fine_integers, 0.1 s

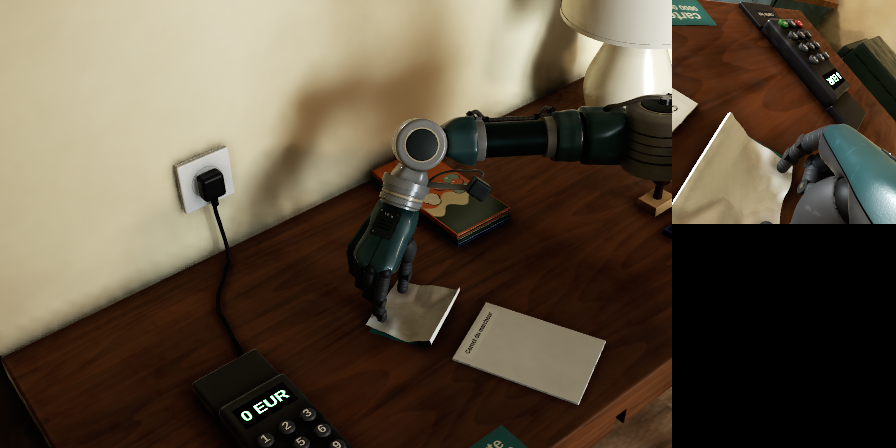R 684 -228 920, 0 0 -100, 43 90 0, 31, tips 15 15 125, 21 79 125, 6 44 74, -10 40 66, -22 39 60. Camera 579 653 1758, 15 -77 -62, -99 -15 -6
68426,-22765,92008,6868,30623,-41,3139,1548,1485,12464,2087,7884,12531,637,4363,7410,-1025,3988,6623,-2159,3940,5970

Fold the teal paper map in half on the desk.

68433,-22695,91784,6860,30617,-47,3186,1553,1476,12463,2090,7864,12529,635,4350,7404,-1032,3991,6623,-2091,3935,5927
